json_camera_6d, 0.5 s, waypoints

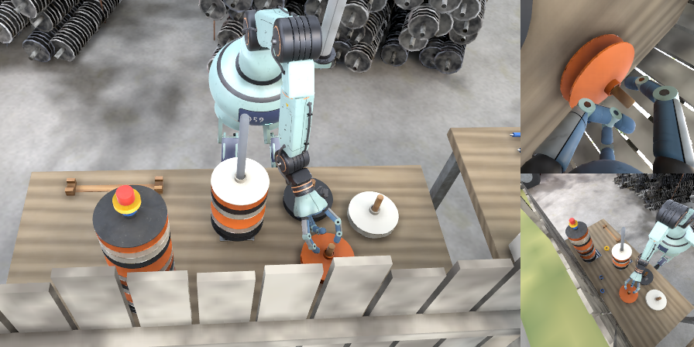R 175 192 1461, 35 93 12, 36 -1 -93, 53, tips 0 28 102, 33 18 147, -33 19 147. Base. Camera 1335, 7 -59 -80
{"arm": {"position": [0.175, 0.192, 1.461], "rotation": [0.866, -0.372, 0.334, 0.356, -0.012, -0.934], "gripper": 0.053, "thumb": [0.000, 0.028, 0.102], "index": [0.033, 0.018, 0.147], "middle": [-0.033, 0.019, 0.147]}, "base": [0.000, 0.000, 0.000]}

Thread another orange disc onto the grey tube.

{"arm": {"position": [0.183, 0.214, 1.465], "rotation": [0.863, -0.371, 0.343, 0.359, -0.030, -0.933], "gripper": 0.053, "thumb": [0.000, 0.028, 0.102], "index": [0.033, 0.018, 0.148], "middle": [-0.033, 0.019, 0.147]}, "base": [0.000, 0.000, 0.000]}
